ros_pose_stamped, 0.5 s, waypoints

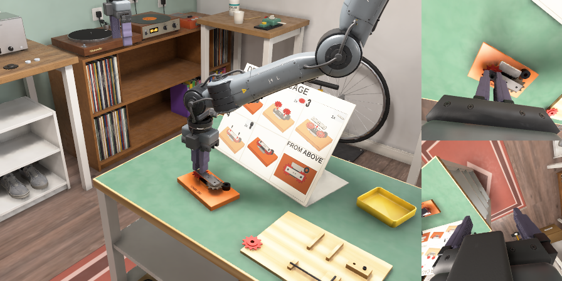R 392 -486 1176, 0 0 -100, 0 -100 0, 94. L 348 -43 905, 0 0 -100, -41 91 0, 14. Base. Camera 830 819 1539, -45 -75 -49, -86 51 0
right_pose: {position: {x: 0.3924, y: -0.4855, z: 1.1755}, orientation: {x: 1.000, y: 0.000, z: 0.000, w: 0.001}}
right_gripper: {position: 0.0940}
left_pose: {position: {x: 0.3477, y: -0.0432, z: 0.9048}, orientation: {x: -0.207, y: 0.978, z: -0.001, w: 0.002}}
left_gripper: {position: 0.0141}
base: {forward: 0.0000, left: 0.0000, turn_left: 0.000}

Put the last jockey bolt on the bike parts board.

right_pose: {position: {x: 0.3921, y: -0.4855, z: 1.1753}, orientation: {x: 1.000, y: 0.000, z: 0.000, w: 0.001}}
left_pose: {position: {x: 0.3467, y: -0.0428, z: 0.9042}, orientation: {x: 0.370, y: 0.929, z: 0.001, w: 0.001}}
base: {forward: -0.0001, left: 0.0001, turn_left: 0.000}
